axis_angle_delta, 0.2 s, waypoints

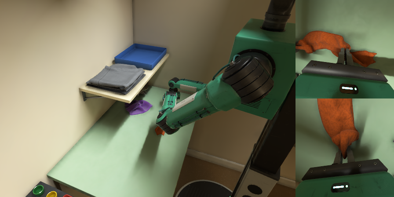R 555 -361 20, 0 0 -100, 85 52 0, 14. L 473 -156 61, 3 -17 -99, -17 97 -17, 4. Base. Camera 63 836 953, 43 -71 -56, -85 -53 2

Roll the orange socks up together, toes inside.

right position: 0.0 0.0 0.0; gripper: 1.4
left position: -0.1 0.7 0.0; rotation: -0.97 -0.22 0.00 0.6; gripper: 0.6
base: 0.0 0.0 0.0
